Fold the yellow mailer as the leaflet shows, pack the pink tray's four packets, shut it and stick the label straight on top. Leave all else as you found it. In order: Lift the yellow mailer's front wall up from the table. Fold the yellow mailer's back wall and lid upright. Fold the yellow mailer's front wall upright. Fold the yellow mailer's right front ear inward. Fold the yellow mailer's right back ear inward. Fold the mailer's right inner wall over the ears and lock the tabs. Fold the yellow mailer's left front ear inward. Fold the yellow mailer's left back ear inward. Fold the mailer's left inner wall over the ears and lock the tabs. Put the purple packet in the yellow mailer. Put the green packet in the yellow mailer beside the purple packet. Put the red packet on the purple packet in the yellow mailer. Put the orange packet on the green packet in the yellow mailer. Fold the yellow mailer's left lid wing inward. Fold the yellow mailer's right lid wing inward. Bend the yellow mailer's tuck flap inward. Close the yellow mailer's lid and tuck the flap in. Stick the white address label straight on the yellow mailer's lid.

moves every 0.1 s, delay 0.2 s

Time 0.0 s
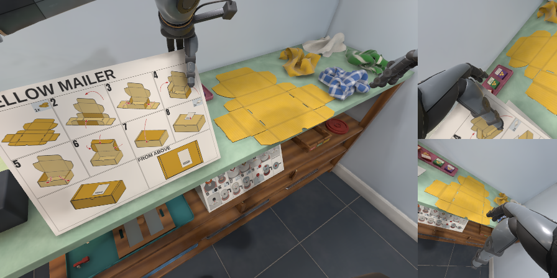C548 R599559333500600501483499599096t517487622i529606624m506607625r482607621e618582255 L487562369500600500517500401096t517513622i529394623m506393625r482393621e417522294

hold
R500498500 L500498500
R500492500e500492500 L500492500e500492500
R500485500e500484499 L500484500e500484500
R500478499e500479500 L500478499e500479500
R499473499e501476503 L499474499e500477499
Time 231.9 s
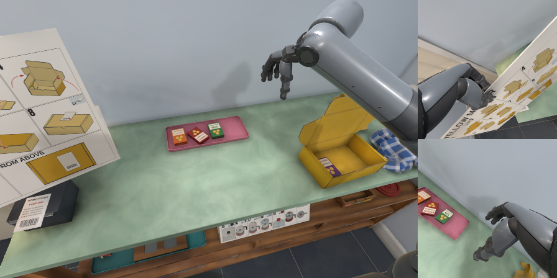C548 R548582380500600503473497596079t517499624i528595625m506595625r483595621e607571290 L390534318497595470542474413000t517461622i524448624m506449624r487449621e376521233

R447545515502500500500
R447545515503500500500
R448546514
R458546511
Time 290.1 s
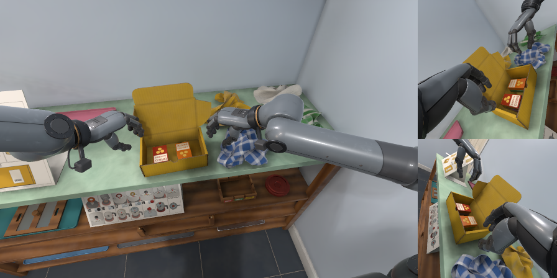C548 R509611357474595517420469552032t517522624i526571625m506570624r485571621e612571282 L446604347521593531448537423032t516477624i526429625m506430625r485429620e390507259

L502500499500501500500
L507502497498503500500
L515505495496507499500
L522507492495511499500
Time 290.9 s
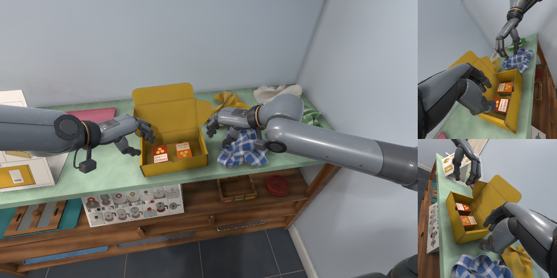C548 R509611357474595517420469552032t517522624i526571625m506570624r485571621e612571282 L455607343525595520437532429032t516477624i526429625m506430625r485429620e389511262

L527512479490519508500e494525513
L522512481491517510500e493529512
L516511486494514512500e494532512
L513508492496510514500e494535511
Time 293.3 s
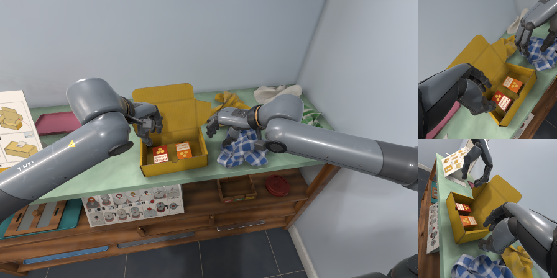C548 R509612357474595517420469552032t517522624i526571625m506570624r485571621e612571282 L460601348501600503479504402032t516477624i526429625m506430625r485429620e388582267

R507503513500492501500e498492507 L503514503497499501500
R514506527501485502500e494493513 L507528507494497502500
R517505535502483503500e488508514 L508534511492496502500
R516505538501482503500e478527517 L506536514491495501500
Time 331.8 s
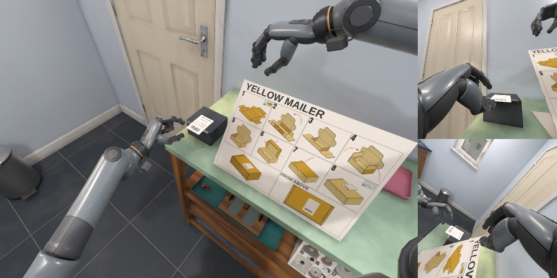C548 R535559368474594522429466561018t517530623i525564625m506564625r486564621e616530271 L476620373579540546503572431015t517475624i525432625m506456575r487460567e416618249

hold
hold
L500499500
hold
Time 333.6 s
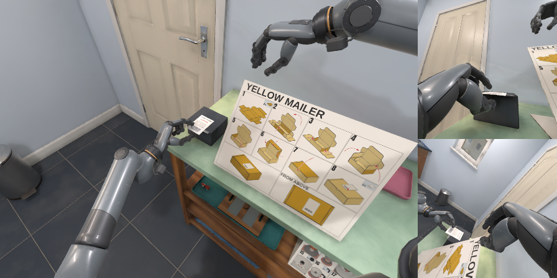C548 R535559368474594522429466561018t517530623i525564625m506564625r486564621e617530271 L484626378582531548510575435015t517475624i525432625m506456575r487460567e431620255

hold
L500500500
Lt500497500i500503500
Lt500495500i500505500
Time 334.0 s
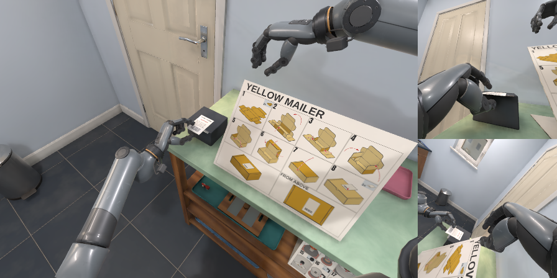C548 R535559368474594522429466561018t517530623i525564625m506564625r486564621e616530271 L484626379582531548510575435015t517475624i525432625m506456575r487460567e431620255

L501500501
Lt500496500i500505500
Lt500496500i500505500
Lt500496500i500505500
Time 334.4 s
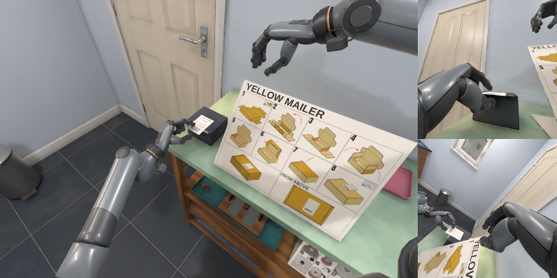C548 R535559368474594522429466561018t517530623i525564625m506564625r486564621e616530271 L484626379582531548509575435008t517471624i525437625m506456575r487460567e431620255

Lt500496500i500505500
Lt500496500i500505500
Lt500496500i500506500
Lt500496500i500506500
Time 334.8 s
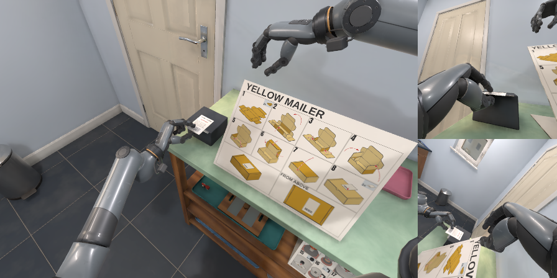C548 R535559368474594522429466561018t517530623i525564625m506564625r486564621e616530271 L484626379582531548509575435000t517466624i524443625m506456575r487460567e431620255

Lt500496500
Lt500496500i500501499
L500500500t500495500
L499497499t500496499i499507498r500500499
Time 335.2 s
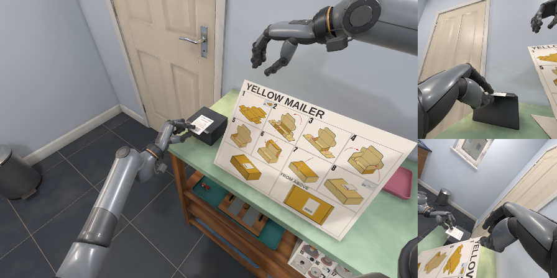C548 R535559368474594522429466561018t517530623i525564625m506564625r486564621e616530271 L484626379582531548510575435000t517463624i524447626m506456575r487460567e431620255

L498494498t501491497i499511496m500500497r500500497e489499498
L495488496t502487495i499515494
L492481493t502486495m500500497r500500497
L492479489499495499500t503486495i499514494m500500497r500500497
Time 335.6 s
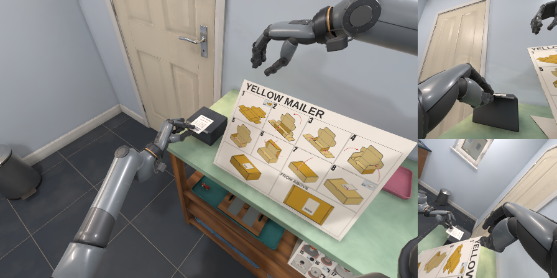C548 R535559368474594522429466561018t517530623i525564625m506564625r486564621e616530271 L484624378582531548509575435000t516461624i524450625m506456573r487460565e429619255

R498499498 L497480486498491499500t502490497i499509496m500500497r500500497
L505482484498487498500t502492497i499508497m500500497r500500497
L510485482498483497500t503490497i499510496m500500497r500500497e450475502
R501500501 L511487481497481497500t503489496i499511495m500500497e459474507
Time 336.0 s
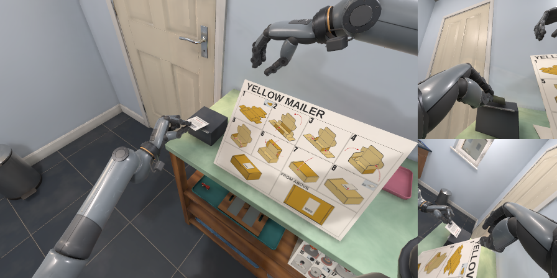C548 R535559368474594522429466561018t517530623i525564625m506564625r486564621e617530271 L482616374578532554516574434000t516460623i524451624m506456570r487459561e419619251

L508490480496480498500t503487496i499512495m500500497r500499497e482488503
L509490480495480498500t504486495i499513494m500500497e502503497
L510489481495480498500e514512494
L511487482496480498500m500499498r500499499
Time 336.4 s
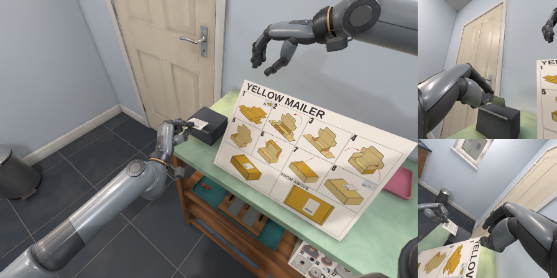C548 R535559368474594522429466561018t517530623i525564625m506564625r486564621e617530271 L485611366561532573537570438000t516460623i524451624m506456566r487459558e404610251

L510487482496480498500
L510487482496480498500
L510487483496480498500
L510487483496480498500
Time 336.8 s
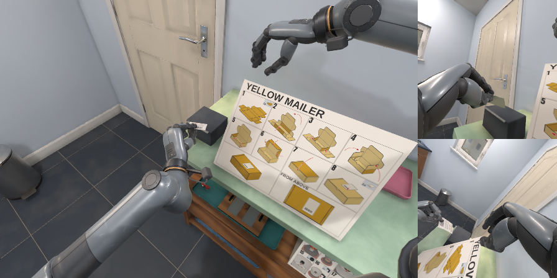C548 R535559368474594522429466561018t517530623i525564625m506564625r486564621e616530271 L489605357536536586558564449000t516460623i524451624m506455563r486458557e416618247

L510488484496481499500e539508504
L507491490498487499500e524503507
hold
Lt504489496i499511495r500499500
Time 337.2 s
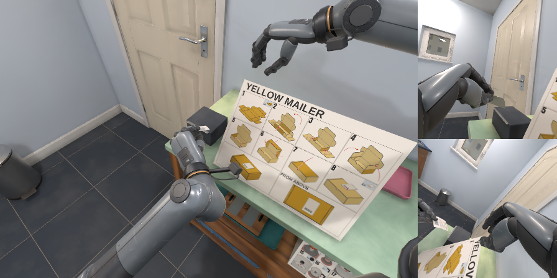C548 R535559368474594522429466561018t517530623i525564625m506564625r486564621e616530271 L492601351516540590570560461000t516460623i524451624m506455563r486458557e428622247

Lt504493498i500507497
Lt504494499i500506498m500500501
Lr500501501
Lt503494498m500501502 B498500503
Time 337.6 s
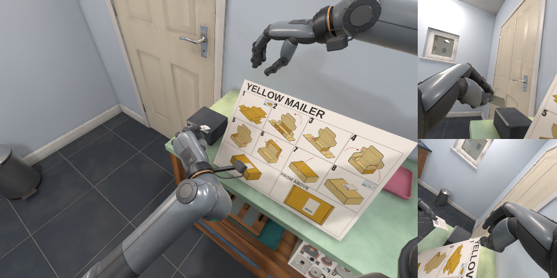C548 R535559368474594522429466561018t517530623i525564625m506564625r486564621e617530271 L492600351514540591571560463000t516460623i524451624m506455563r486457557e430622248

L500500500r500501501 B491500512
B480500525
R498498497 L498499497 B468499535
R498497495 B457499541
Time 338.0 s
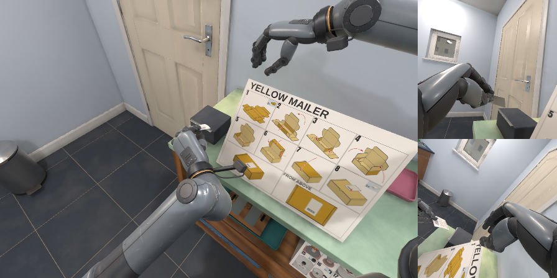C548 R535559368473594522429466561018t517530623i525564625m506564625r486564621e617530269 L492601351514540591571560463000t516461624i524451625m506456565r487458558e430622249

B449499549
R501499497 L501498497 B444498559
L500499499500499500500 B441498566
B439498569
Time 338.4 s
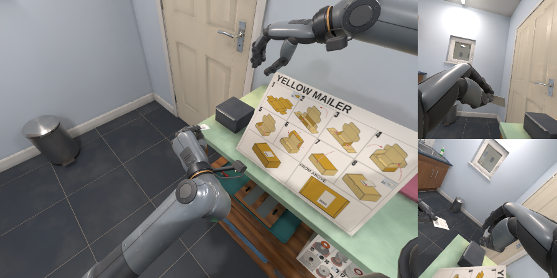C548 R535559368474594522429466561018t517530623i525564625m506564625r486564621e617530271 L492600351514540591571560463000t516461623i524451624m506456565r487458558e431622253

R499500500 B440498569
B444498567
B450499561
B458499550
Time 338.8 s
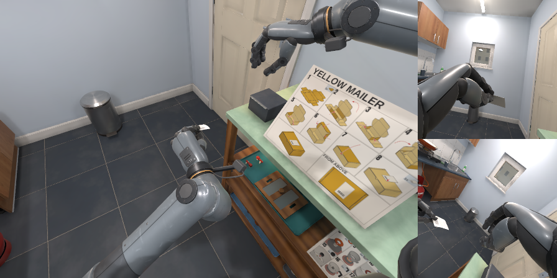C548 R535559368474594522429466561018t517530623i525564625m506564625r486564621e618530272 L491600351513540591571560463000t516461623i524451624m506456565r487458558e431622253

R502501503 B467500540
L501501502 B478500527
L501501502 B490501512
R502502502 L502501502 B495501499
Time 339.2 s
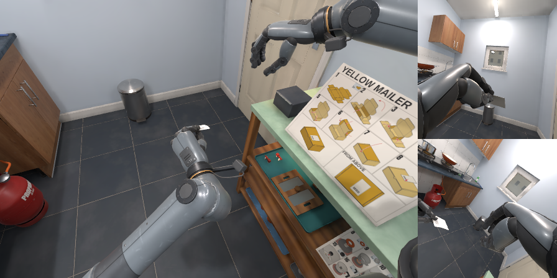C547 R535559368474594522429466561018t517530623i525564625m506564625r486564621e617530272 L491600351514540591571560463000t516461623i524451624m506456565r487458558e431622250

B490501486
B480501472
R502497495 L502497496 B470502458
B461503445
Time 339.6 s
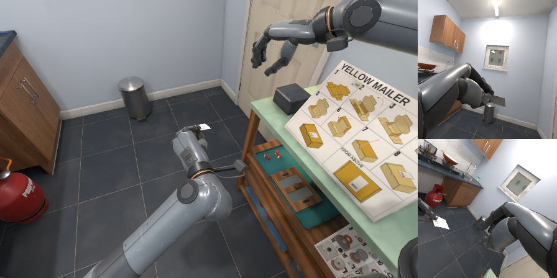C548 R536560368474594521428466561018t517530623i525564625m506564625r486564621e616529271 L492601350513540591571559463000t516461623i524451624m506456565r487458558e431622246

L502498496500501501500 B455504436
R501499498 B450504431
L500500500500500500500 B448504428
R499499499 B446504426
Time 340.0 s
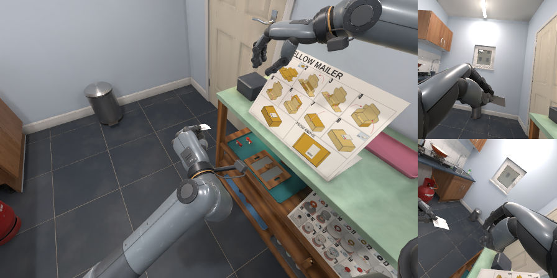C548 R536559368474594522429466561018t517530623i525564625m506564625r486564621e616530270 L492600351514540590570560462000t516461623i524451624m506456565r487458558e430622248

B446504426
B447504429
B452504435
B459503444
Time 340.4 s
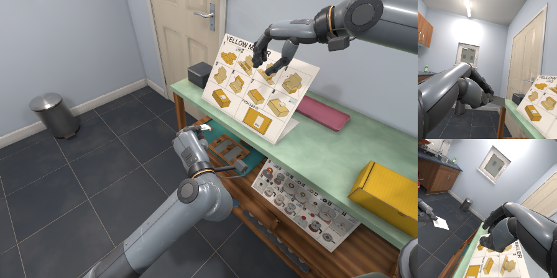C548 R536559368473594522429466561018t517530623i525564625m506564625r486564621e614530277 L492600351514540591571560463000t516461623i524451624m506456565r487458558e429622249

R497501502 B466502455
L497501502 B473502467
B483501478
R498501502 L498501501 B493501491
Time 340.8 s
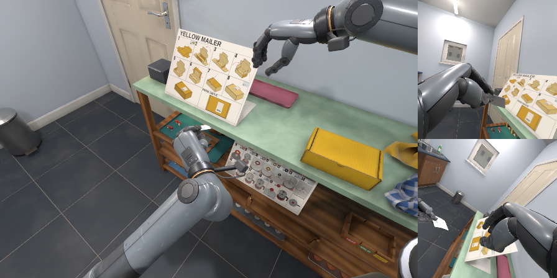C547 R536559368473594522429465561018t517530623i525564625m506564625r486564621e615530274 L492600351514540591571560463000t516461623i524451624m506456565r487458558e430622249

B500501493
R497502504 B505501485
B508501471
B511501458
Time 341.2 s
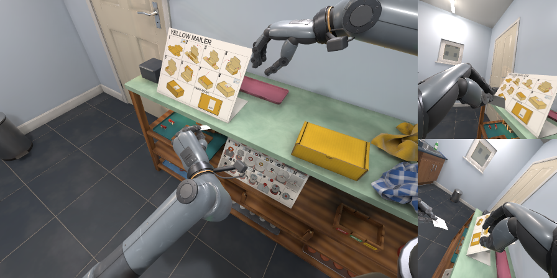C548 R535559368474594522429466561018t517530623i525564625m506564625r486564621e616530271 L492600351514540591571560463000t516461623i524451624m506456565r487458558e431622248

R503499499 L503499499 B513500448
R503500500 B516500439
B518500432
B520499426
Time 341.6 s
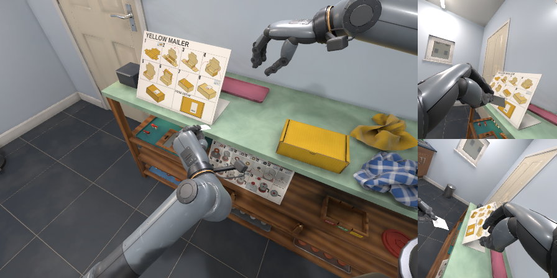C548 R536559368474594522429466561018t517530623i525564625m506564625r486564621e615530273 L492600351514540591571560463000t516461623i524451624m506456565r487458558e430622246

L501500500 B522499419
R501500499 B523499414
B523498412
R501500499 B523498411
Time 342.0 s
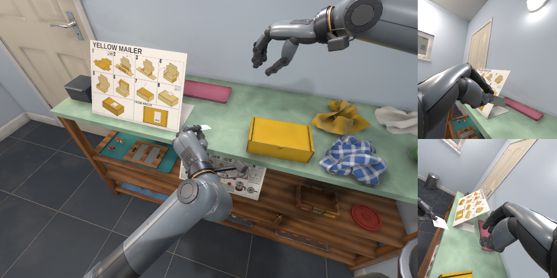C548 R536559368474594522429466561018t517530623i525564625m506564625r486564621e617530271 L492600351514540591571560463000t516461623i524451624m506456565r487458558e431622248

B524498413
L500500500 B523498418
B521498422
B519498429
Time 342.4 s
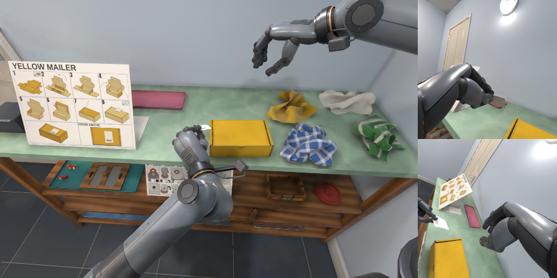C548 R536559368474594522429466561018t517530623i525564625m506564625r486564621e617530270 L492600351514540591571560463000t516461623i524451624m506456565r487458558e431622248

R500499499 B517499438
B515499447
R498500500 B512499457
L498500499 B509499468
